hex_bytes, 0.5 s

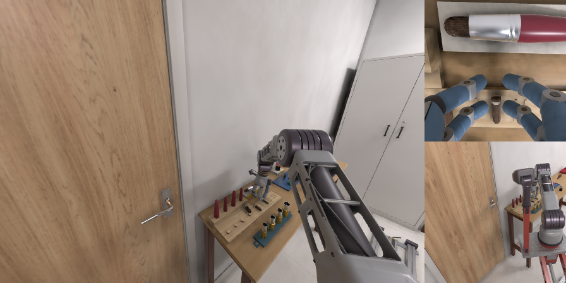R 284 591 680, 0 100 0, 76 0 65, 18, tips 18 -17 147, 18 17 147, -18 17 147, -18 -17 147. Base. Camera 617, 0 34 94, 100 0 0

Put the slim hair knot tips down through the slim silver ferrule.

80180488F800800800FF780087080080078C8028007CB802800848802800800800
